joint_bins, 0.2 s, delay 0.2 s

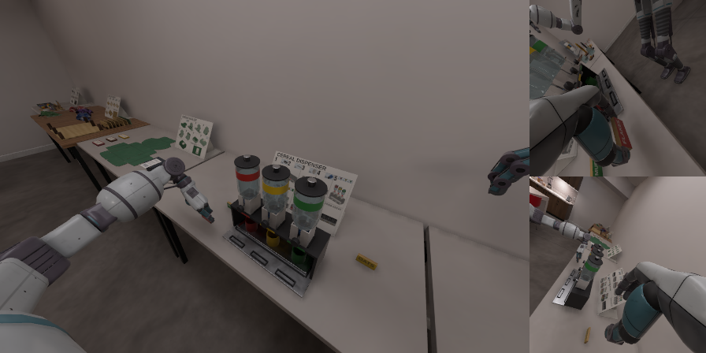R joints 65 51 1 117 98 -95 -13, 580 -299 484, 12 22 -97, 48 84 25, 67, tips 21 14 153, 30 101 155, 5 102 155. L joints 42 60 -15 85 99 -90 -106, 620 515 83, 24 -5 -97, 26 96 2, 41, tips 21 -17 153, 21 -102 155, 9 -54 80. Torso joints 485. Base. Camera 194 35 688, 76 33 -56, 39 -92 0

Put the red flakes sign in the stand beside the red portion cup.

128 128 128 128 128 128 128 144 128 128 128 128 128 128 128 128 128 107 130 138 158 122 150 137 55 128 128 128 128 128 128 128 128 128 128 128 128 128
